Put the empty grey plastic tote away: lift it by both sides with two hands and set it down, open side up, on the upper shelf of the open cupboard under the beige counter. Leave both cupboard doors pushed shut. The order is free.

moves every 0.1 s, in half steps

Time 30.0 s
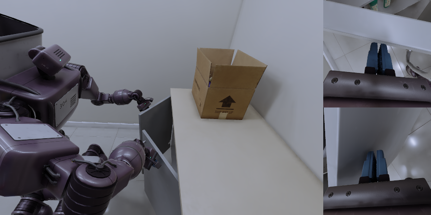C534 R503674374556582510456540420004e465588297 L490676492558578477443518420004e380660517

R550546527503510486500e514550542 L572558448489522469500
R551542525501510487500e513548541 L576556452487522470500
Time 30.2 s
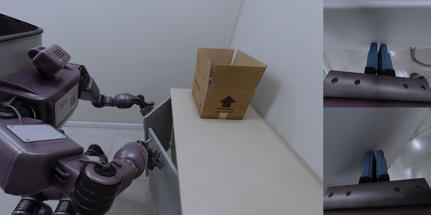C534 R508678377560579509455543422004e466593302 L497682486564571469439522424004e383662513

R552542524503512489500e510548541 L579554457486522472500
R555536521503512489500e509542542 L586546462486524475500
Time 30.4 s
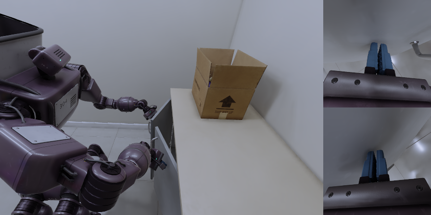C534 R513683379563577507454545424004e467598306 L505687481568562461435524428004e388664510

R558532518501512490500e506538542 L590542466489524477500
R557522514501512493500e507528538 L589530473493522484500
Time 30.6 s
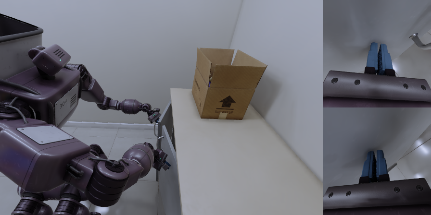C534 R519686381567575505452547426004e468602310 L514691478569555452431527433004e397663508

R552516510501510496500e507520535 L585520480496520490500
R545506508501508499500e506510528 L574508489497518494500
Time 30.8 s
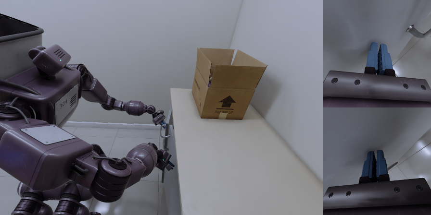C534 R525688382568574502450549428004e469604314 L523693475567551446428529437004e406662506

R537498506501508499500e506504523 L559502491500516497500
R527498504 L545500494500512500500
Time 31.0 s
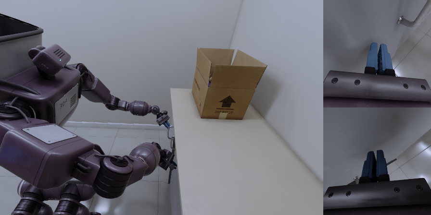C534 R528688383568573501448549430004e469605317 L529694474564550442424529442004e414660504

R521500501500504500500 L537500497501508501500
R513500501 L520500500
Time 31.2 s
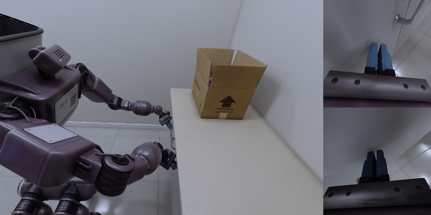C534 R531688383568573500447549431004e470605318 L533694474562551440422529444004e419659503

hold
L499502501500500500500
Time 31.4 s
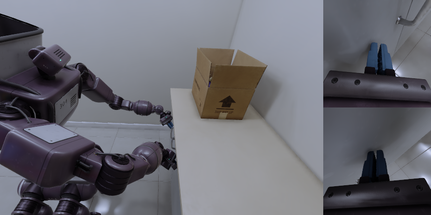C534 R531688383568573500447549431004e470605318 L534694474562551440422529445004e420658503

hold
hold
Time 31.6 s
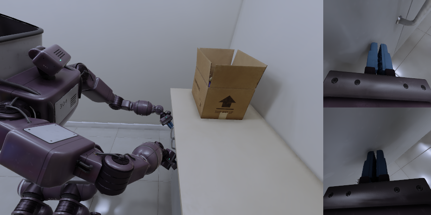C534 R531688383568573500447549431004e470605318 L534694474562551440422529445004e420658503

R473496501 L472496500
R442492501500500500540e494496477 L442492501500500500540
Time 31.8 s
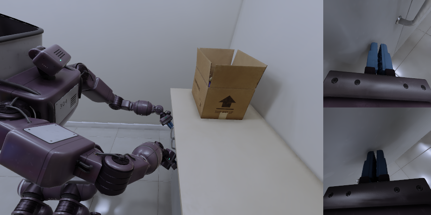C534 R530688384568573500447549431004e470605317 L533693474562551440422529445004e418659504

R415486503500500500540e493492470 L415486503500500500540
R411474502501500499540e491488469 L411474502499500499540e410514531
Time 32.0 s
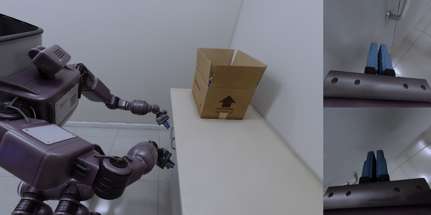C534 R522686384568573500447549431004e469604314 L525692474562551440422529445004e410660507

R409466503500500500540e493486470 L408466502500500500540e408508533
R414458501500500500540e496482473 L412456500499500501540e417500533
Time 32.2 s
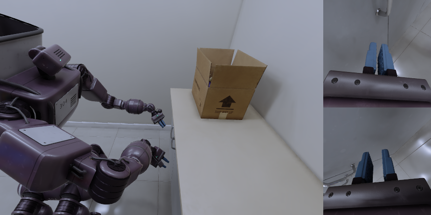C534 R512683384568573500447549431028e468603311 L515689474562551440422530445015e400661511

R426458503500500500540e497482480 L428456501499500501540e431494530
R443466500500502500528e497486486 L443466500500500500540
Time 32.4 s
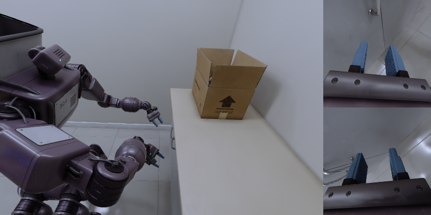C534 R504678384568573500447550431044e468601309 L507684474562551440422529444044e393661514

R469480500 L469480500
L489492500
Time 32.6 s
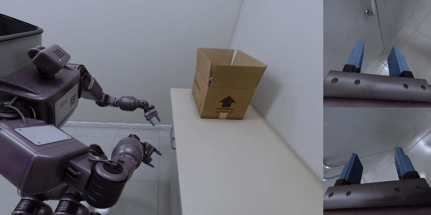C534 R500675384568573500447550432070e467600308 L503681474562551441422530445055e389660515

hold
hold
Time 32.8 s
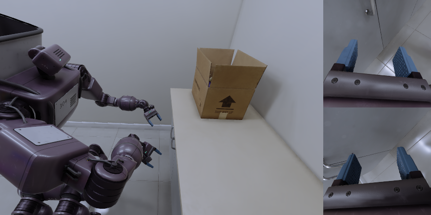C534 R500676384568573500446549432070e467600308 L503681474562551440422529445070e389660515

hold
hold
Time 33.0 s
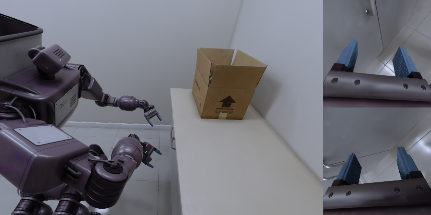C534 R500675384568573500447549432070e467600308 L503681474562551440422530445070e389660515

hold
hold
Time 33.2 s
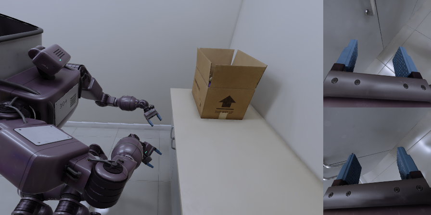C534 R500676384568573500446549432070e467600308 L503681474562551440422529445070e389660515

L500500500
hold
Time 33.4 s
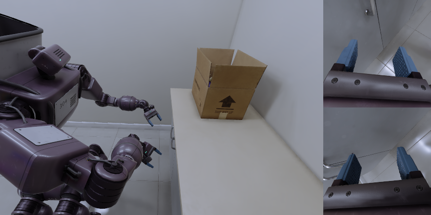C534 R500676384568573500446549432070e467600308 L503681474562551440422529445070e389660515

hold
hold
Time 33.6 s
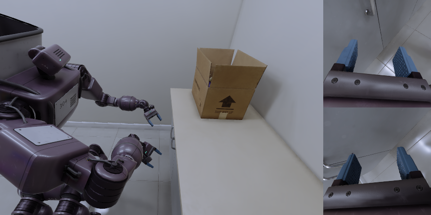C534 R500676384568573500446549432070e467600308 L503681474562551440422530445070e389660515

done
